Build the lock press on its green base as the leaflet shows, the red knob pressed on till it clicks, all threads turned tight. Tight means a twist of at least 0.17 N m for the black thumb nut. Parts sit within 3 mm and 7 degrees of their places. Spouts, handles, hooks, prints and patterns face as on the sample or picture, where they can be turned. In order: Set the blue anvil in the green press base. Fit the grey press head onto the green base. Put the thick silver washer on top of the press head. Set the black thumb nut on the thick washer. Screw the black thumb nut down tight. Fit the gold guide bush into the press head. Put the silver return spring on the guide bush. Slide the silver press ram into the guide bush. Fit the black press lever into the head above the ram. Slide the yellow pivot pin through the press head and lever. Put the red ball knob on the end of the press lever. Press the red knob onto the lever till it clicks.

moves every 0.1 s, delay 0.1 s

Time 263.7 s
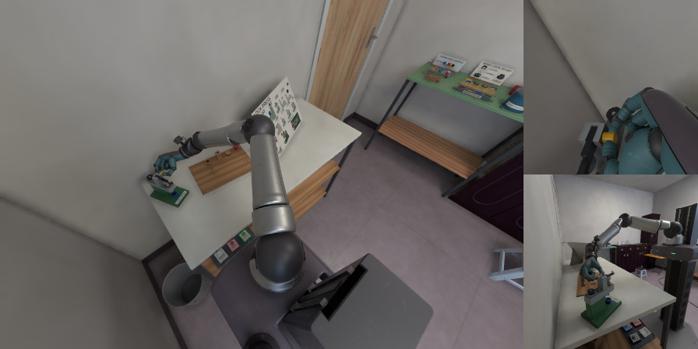C554 R391668373464554424410500543001t518535606i519557608m507546562r490543555l478542550e499597361

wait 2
Rt502512494i503488493
Rt501500500i500499500
Rt500498500i500502500
Rt500495501i500504500
R500500498t499491500i499509499m500499503r500499502l500499501
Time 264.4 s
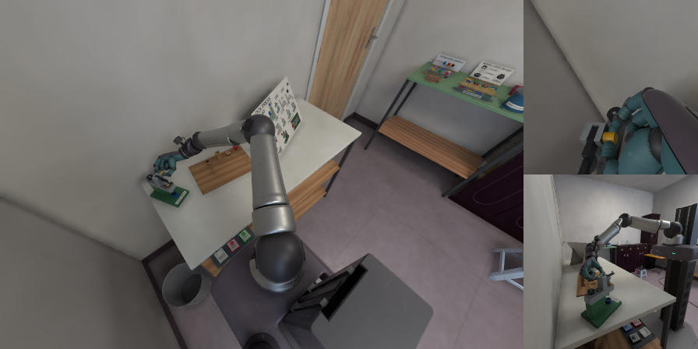C554 R391668373464554424410500543004t518533606i518558608m507546562r490543555l478542550e499597361

Rt499491501i499510500m500498507r500498506l501498505
Ri498509500m500498507r500499504l500499504
Rt500501500i499506500m500499507r500497504l501498504
Ri500501500m500500505r500499505l501499504
Ri500497500m500500504l501499504
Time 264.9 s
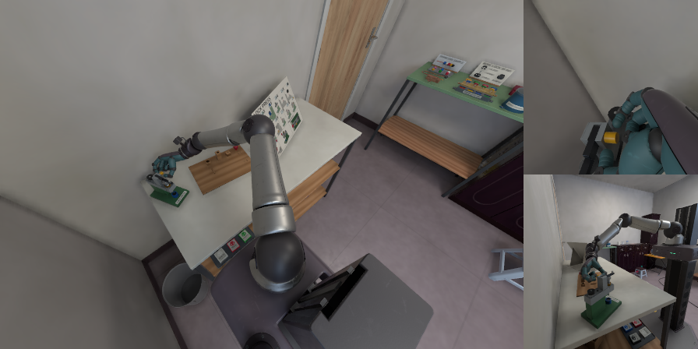C554 R391668372464554424410500543015t517526607i517570607m507543572r490539562l479539556e499597361

hold
Rr500500502
Rl500500501
Rr500500501
R502499503
R505499509
R508498517
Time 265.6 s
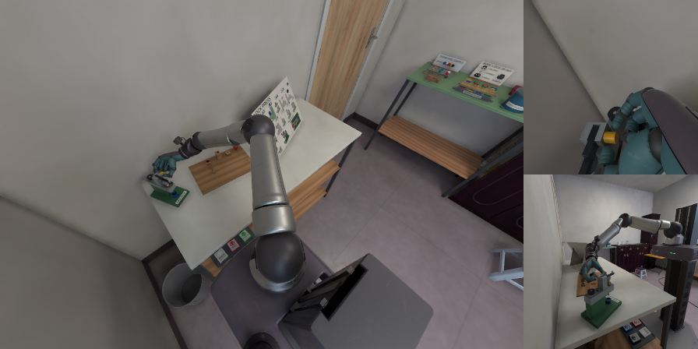C554 R391668373464554424410500543013t517527606i517567607m507543574r490540566l479539559e499597362

R511495522
R510490520
R507485512
R503485504
hold
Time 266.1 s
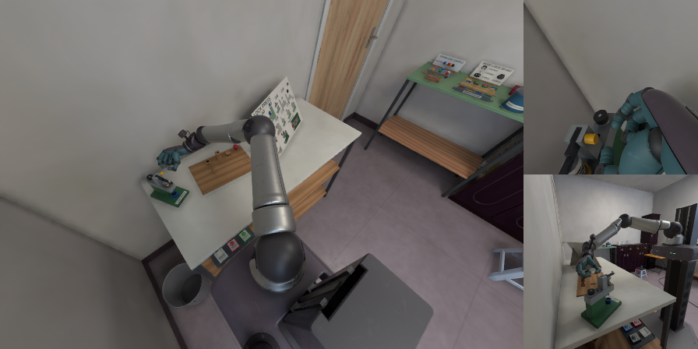C554 R394666380464554424410500543013t517527606i517567607m507543574r490540566l479539559e500598361

hold
hold
hold
Rt500500501i500501502m499500501
Rt501494509i500509511m499501512
Rt500480517i502523517m498513534
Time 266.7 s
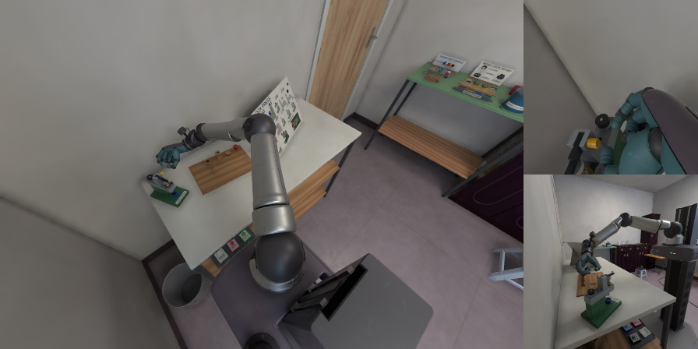C554 R395663381464554424410500543015t518526609i517569611m506543576r490540566l479539559e500596361

Rt499469516i502533514m499544548
Rt498469508i505528505m501558538
Rt498479500i506515499m502548517
Rt498490498i504505499m502527502
hold
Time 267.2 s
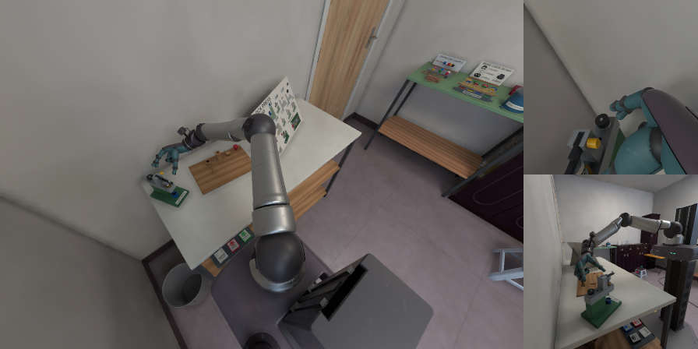C554 R395663381464554424410500543095t516491624i523602626m506600626r490540566l479539559e500596361

hold
R507497505503502499500t500507502i500495501m500495500
R515496511506505498500t500518502i500485501m500488500
R526497521509510495500
R535501528512514493500i500489500m500489500
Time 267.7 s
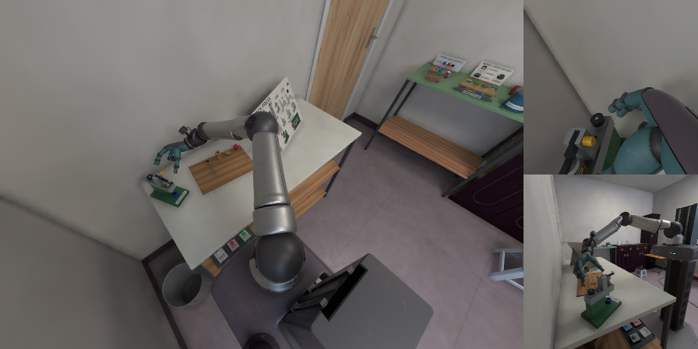C554 R399663384462559429412500547076t515503625i523592626m507596625r490540566l479539559e504592361

R540504533513516492500t500509500i500489500m500488500
R542506535514516491500t500511500i500488500m500488500
R542508535514516490500t500511500i500489500m500488500
R541509535514516489500t500509500i500496500m500488500
R541509535513517488500t500501500i500495500m500495500
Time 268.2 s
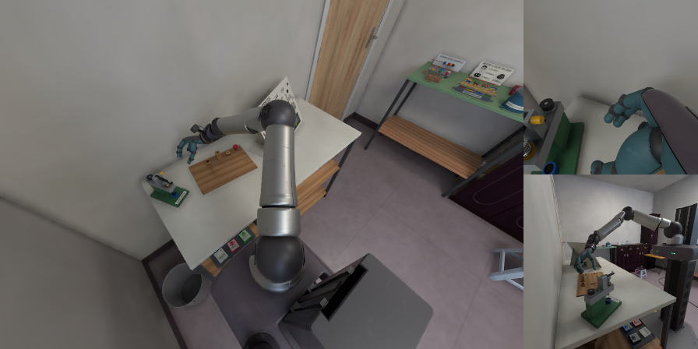C554 R414666398457575450424500565048t515516625i523578626m507581626r490540566l479539559e512583357

R541510535512517487500t500502500m500495500
R541510535512517487500t500503499m500498499
R540511535511516487500t501514497i500493499m500492498r500501498l500501498
R539511535510516486500t500501500i500499500m500499500r500501500l501500500
R539512535510516485500r500500501l500500501
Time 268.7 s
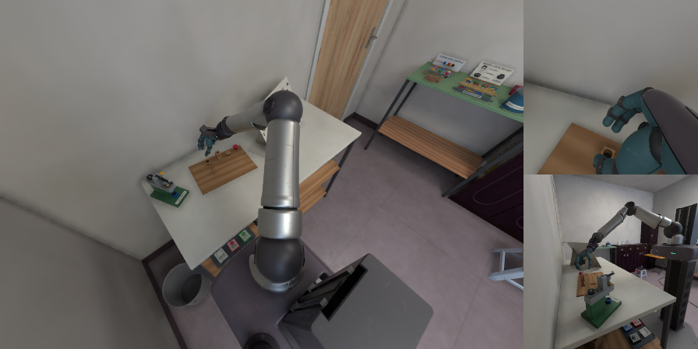C554 R434672416464590476445500583030t515526623i523571625m506571624r490541565l479539558e513573352

R539512535509517485500
R539513536508517484500
R539514536507517484500
R538515536507516484500
R537515535506516484500
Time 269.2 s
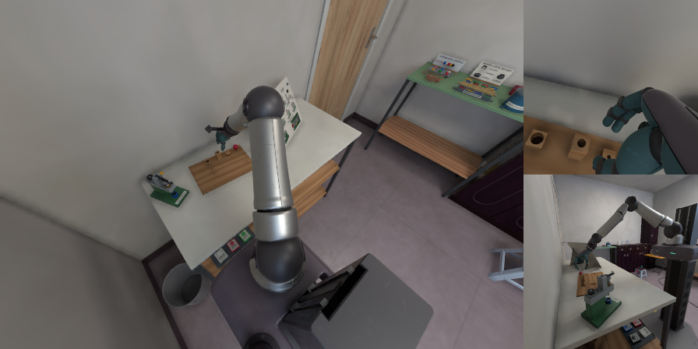C554 R450678431480598492465501594039t515520625i523573626m506573625r490540566l478539560e502570350

R535516533505515484500
R528514527504512487500
R519512519503508491500
R511508509502505495500
R505504503
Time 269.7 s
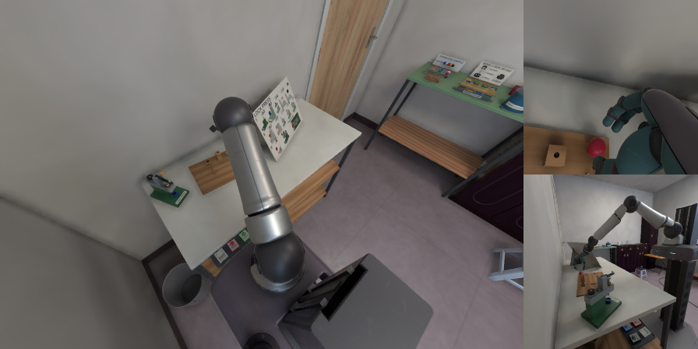C554 R464685444499600500484500599039t515520625i523573626m506573625r490540566l478539560e482577349

hold
R500500499500500499500
hold
hold
R501505499500504500500
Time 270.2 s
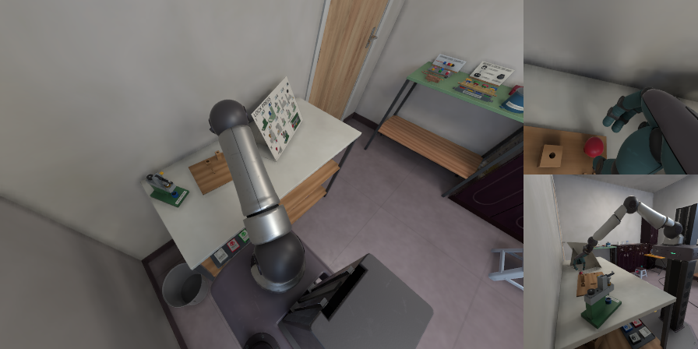C554 R464685444500600500484500599039t515520625i523573626m506573625r490540566l478539560e480578349

R502510498500507500500
R501516498500507500500
R501518499500506500500
R501518499
R501516499
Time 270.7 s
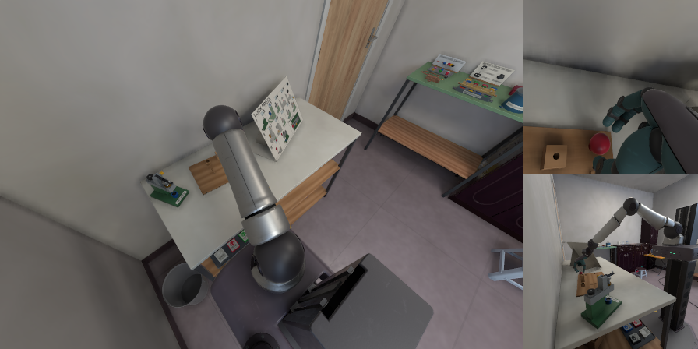C554 R465691444500600500492500600039t515520625i523573626m506573625r490540566l478539560e475581349

hold
R501504499
hold
hold
Rt500507500i500494500m500495500
hold
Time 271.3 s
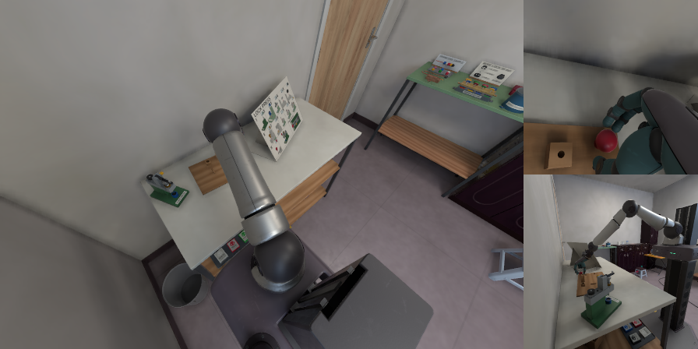C554 R465694444500600500493500600039t515520625i523573626m506573625r490540566l478539560e474584350

Ri500494500m500495500
Ri500499500m500499500
Rt501509498i500495499m500496499r500500499l501500499
Rt500502500i500498500m500497500l501500500
Rt501508498i500495499m500496499l501500499
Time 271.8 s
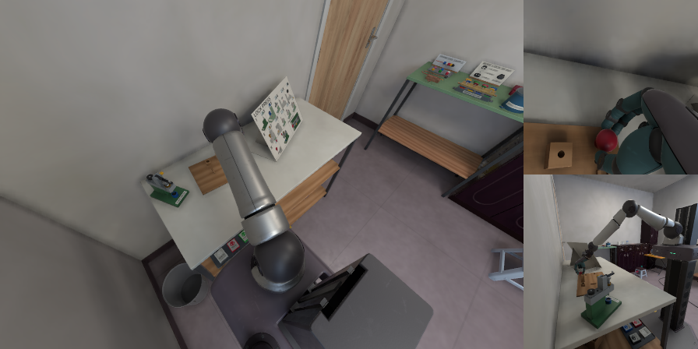C554 R465694444500600500493500600025t515528625i523567626m506568625r490540566l478539560e474584350

Rt501514496i499492498m499494498r500500497l500500497
Rt502516495l501500497
Rt501513496i499492498r500500497
R501497499t501510498i499494499m500496499r500500497l501501497
R501492499t501508498
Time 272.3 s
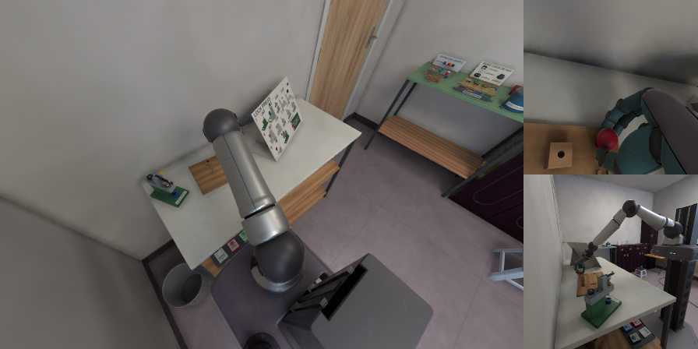C554 R465694444500600500493500600021t515530624i524566626m506566625r490540563l479539557e474584350

R501487499t501507499m501497499r500500497
R500484499t501505499i499495499r500500497l500500498
R500486499t501503499i500497499m500499500r500501498l500501498
R500490499l500501499
Rt500503499m499500500r499501501l500500501
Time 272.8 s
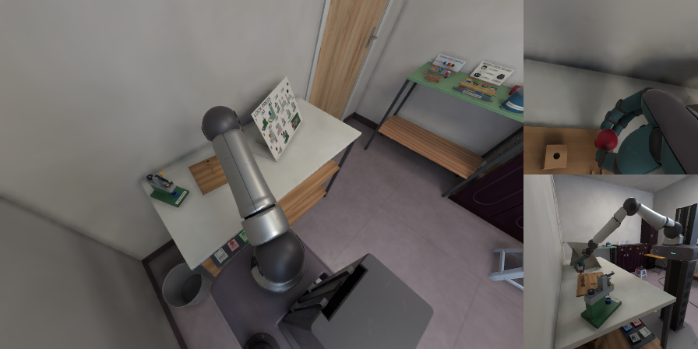C554 R465689444500600500493500600022t515528624i524566626m506566625r490540559l479540553e475581348

Rm500500499r499501502l500499502
Rt500505499m500499499
Rt501505499i499497499r500500501
R498497497t501507499i499495499m500497500l500501500
R495492492t502508499r500501498l500501499
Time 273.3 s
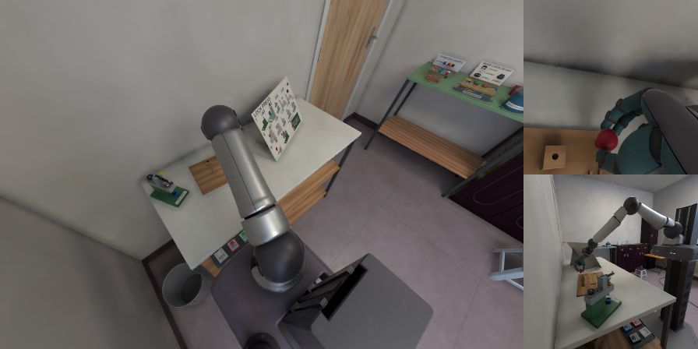C554 R465689444500600500493500600022t514529624i524566625m506566625r490541561l478540555e474581348

R488485481t502508498m500497499r500501497l501501498
R479478469500499500500t501507498m500498499l501501498
R472474459t501505499i499496499m500499499
R468473453500499500500t500504499r500500501l500500501
R466473450500499500500
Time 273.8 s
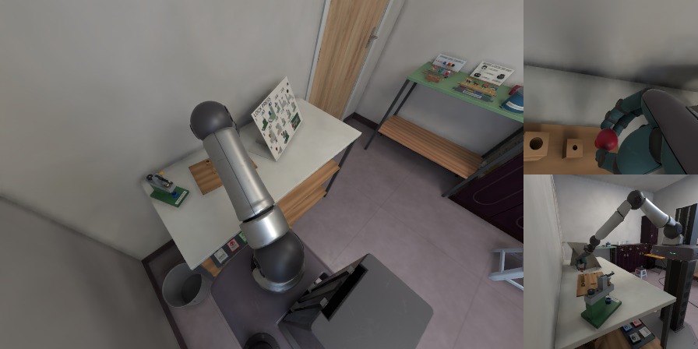C554 R457681433500600500492500600022t515529624i524566626m506566625r490542558l479541553e467570337

R465474449t500504499i500497499r500499502l500499502
R464474448500499500500i500496499
R464475448t501505499e471483446
R464476448499499500500t501507499i499496499r500500499l501500500e473486444
R464477448499499500500r500501499l501500499
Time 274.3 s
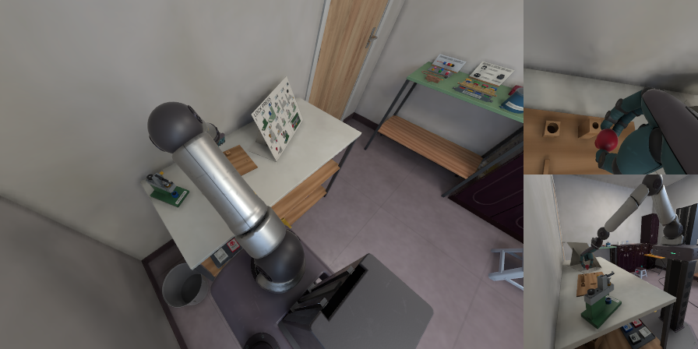C554 R441670412500600501491499600022t515528624i524566625m506566625r490541560l478540555e455560315

R464477448r500501498
R464478447500499500500t501505499
R464478447t501504499
R464479447500499500500t501503499i500497499m501499500r500500501l500500501
R464480448t501502499m501500500r500499502
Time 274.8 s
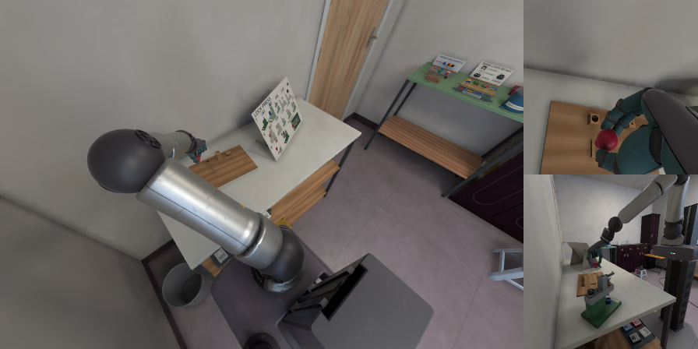C554 R426662391500600501490499599022t515529625i524566625m506566625r490542558l479540553e448557295

R464481448499498500500r500499503l500500502
R466485450t501506499m500499500
R469488455t501510498i499495499m500497499r500500499l501500500
R476494464t502513497i499494499m499495499r500501497l500501498
R483500474t502511497
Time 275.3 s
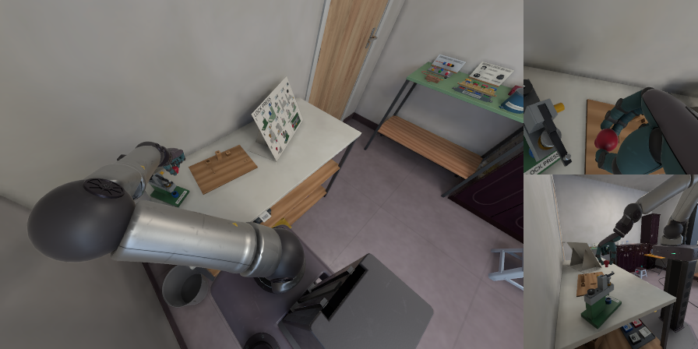C554 R410654370500600500488500599022t515529624i524566625m507566625r490541561l479540555e446558272

R490503484t501509498m500496499r500501497l500501498
Rt501506499i499495499m500498499l500501498
Rt501504499i499496499m500499499l500500499
Rt501504499r500500501l501499500
Rt501503499i499497499m501500500r500499502l501499502
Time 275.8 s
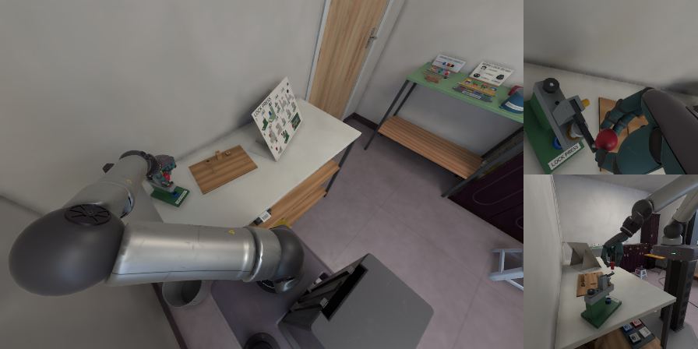C554 R405655363500600500488500599022t515529624i524566626m506566625r490542557l478541552e445560266

Rt500503499r500499503l501499503
Rr500499503
Rt501506499i500496499m499499500
Rt501509498m499497499r499501499l500500499
Rt501510498i499495499r499501497l500501498
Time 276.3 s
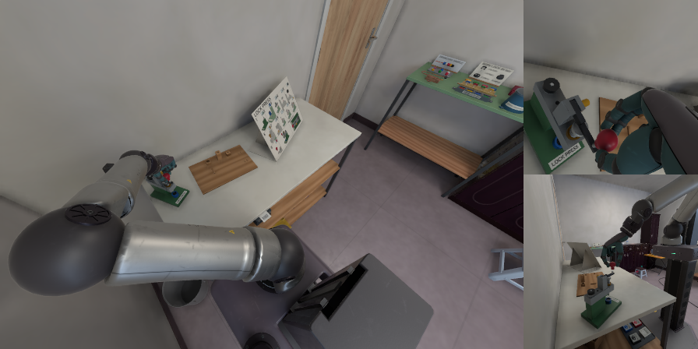C554 R405655363500600500488500599022t515529624i524566625m506566625r490541561l479540555e445560266

R502500500t501508498
Rr500501497l500501498
Rt501506499i499495499m500498499
Rt501505499i500496499r500501499
R502499500501500500500r500500501
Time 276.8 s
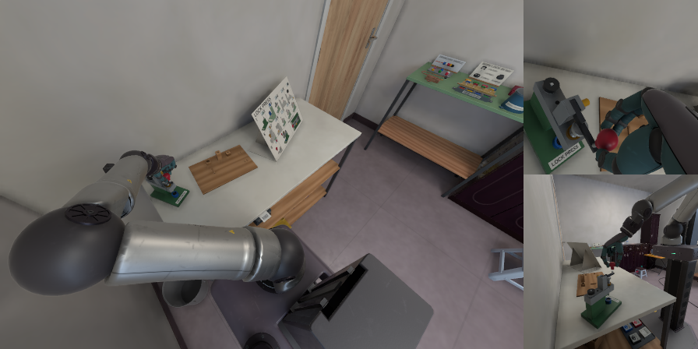C554 R405655363500600500488500599022t515529624i523566626m506566625r490542557l478541552e445560266

R502502501502500500500t501505499m500499500l501499501
R503506501503500501500t501504499r500499502l501499502
R503508500
R502508500i499497499r500499502
R501506500t501504499l500500501
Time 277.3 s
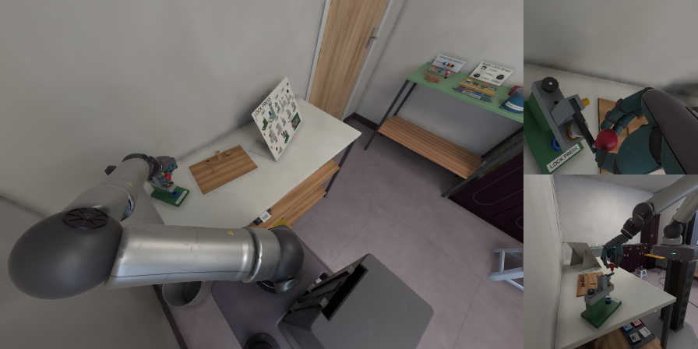C554 R405657363499600502488498599022t515528624i524566625m506566625r490542559l479540554e444561265

R501506500
Rt501506499i499496499
Rt501508498i499495499m500498499r500501499l500500499
Rr500501498l500501498
Rr500501497
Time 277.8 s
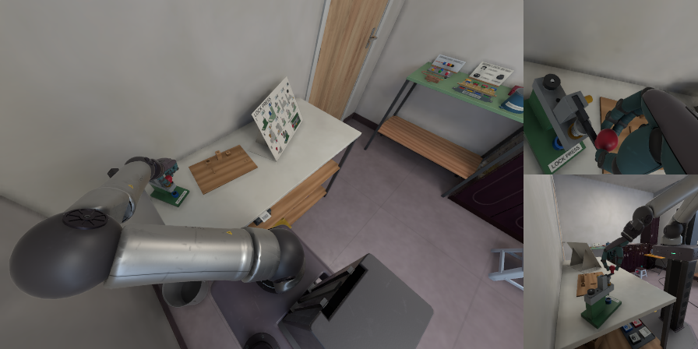C554 R405659363499600503488497599022t515529624i523566625m506566625r490542560l478540554e443562266

hold
Rt500505499i500496499
Rt500502500i500499500m500499500r500500501
Rt500499500i500501500m500501500l500500501
Rt500497500i500503500m500503500
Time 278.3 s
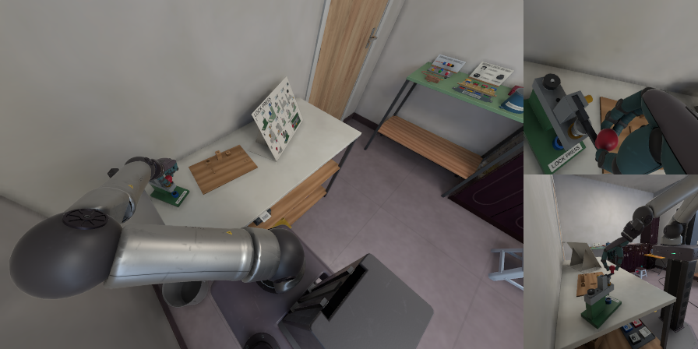C554 R405659363499600503488497599023t515528624i524566626m506566625r490542558l478541553e443562266

Rt500496500i500505500m500505500
hold
Rt500497500i500502500m500502500r500500502l501499502
Rr500500503l501498503
Rr500501503l500500503
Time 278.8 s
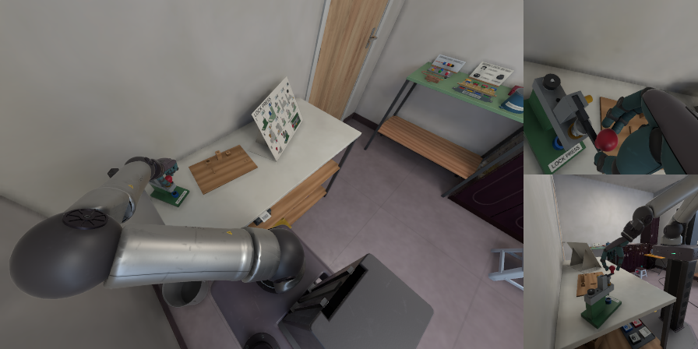C554 R405659363499600503488497599032t515524624i524571626m506571625r490542559l478541554e443562266

Rt500499500r500500502l500500502
Rr500500502l500500502
hold
Rr500500502
Rr500499501l500500501
R501498500r500499501
R501493500499500500500r500499501
R501487500
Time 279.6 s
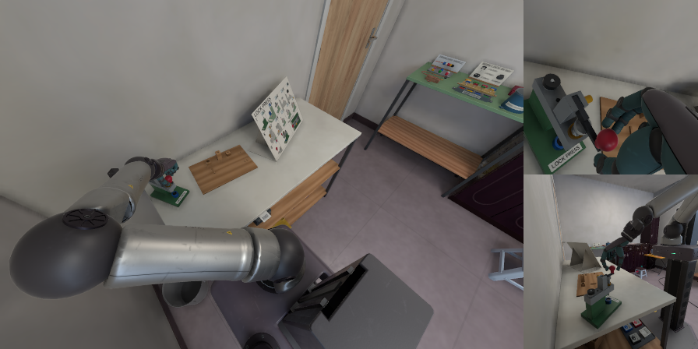C554 R405659363499600502488497599033t515523624i524571626m506571625r490541564l478540558e443562266

R502483501498500499500r500499501l501499501
R502482501r500499501
R502487500
hold
hold
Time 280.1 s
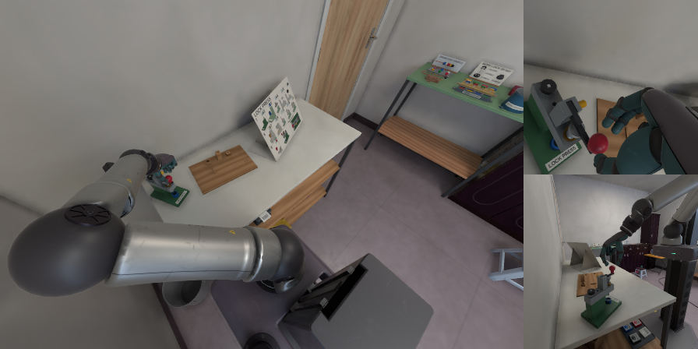C554 R405653363500600500488500599033t515523624i524571626m506571625r490540566l479539560e445559266

hold
hold
Rt500510500i500494500m500490500
hold
Rt500505500i500494500m500495500
Rt500504500i500494500m500497500
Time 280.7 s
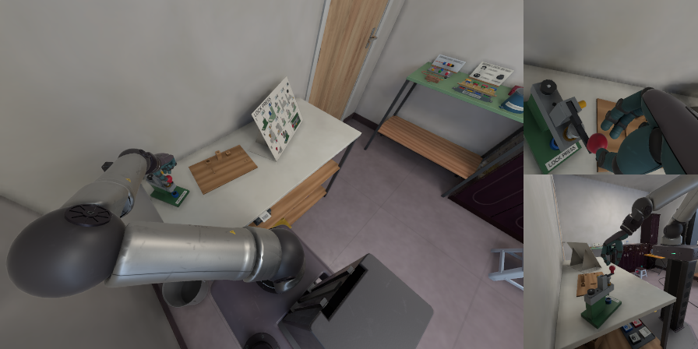C554 R405653363500600500488500599017t515531624i524565626m506562625r490540566l479539560e445559266

Rt500503499i500497499
Rt502514496i499493498m500493498r500500498l500500498
Rt501504499i500497499m500498499r499500500l500500499
Rt501511497i499493499m500495498r500500498l500500498
Rt499496502i500502501m500501501r500500501l500500501
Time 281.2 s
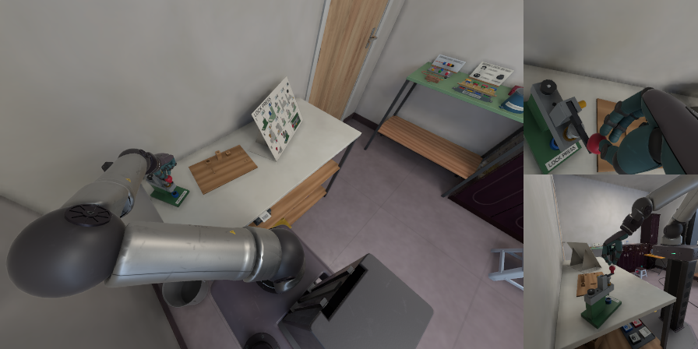C554 R405653363500600500488500599003t516540622i523558624m506558624r490540565l479539558e445559266

Rt499493502m500503501
Ri501504501r500500502
Rm500502501
hold
hold
R502502501
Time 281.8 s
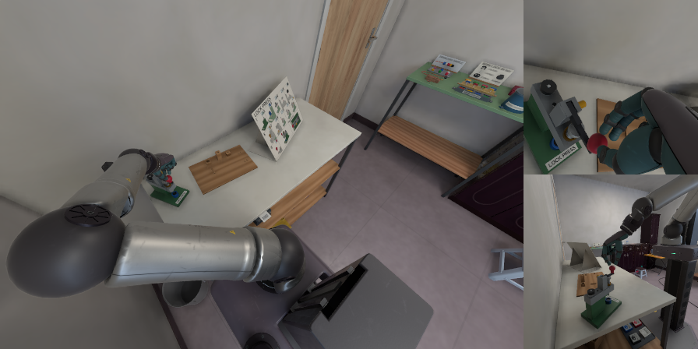C554 R405653363500600500488500599012t515533624i524560625m506560625r490540566l478539559e445559266

R502505501
R502508501
R502508501
R502508500
R502509500
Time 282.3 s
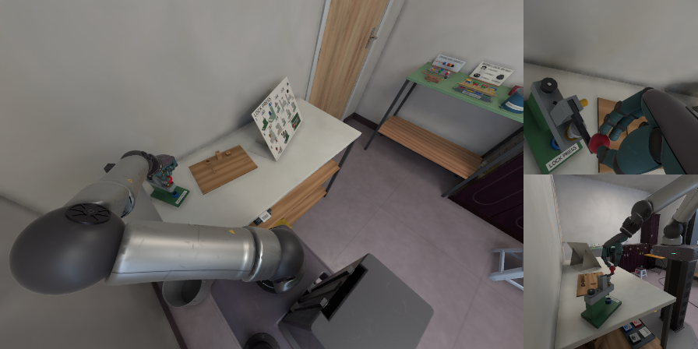C554 R405655364500600501488499599013t515533624i524560625m506561625r490540566l478539559e444560267

R502510500
R502512500t501501500
R501514500
R501517499499499500500
R501519499t502504500i500499500m500497499
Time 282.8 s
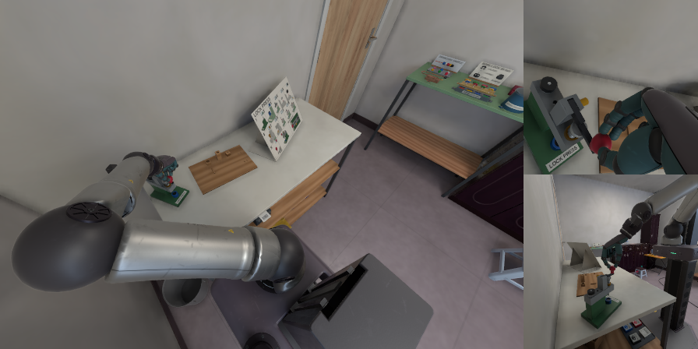C554 R405656364499600501488499599015t513532624i524561625m506562626r490540566l478539559e443560268

R501519500t503508498i499496499m500495498r500500498l501500499
R501518499r500500497l501501498
hold
Rr500501498l500500498
Rl500500499
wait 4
R501512499
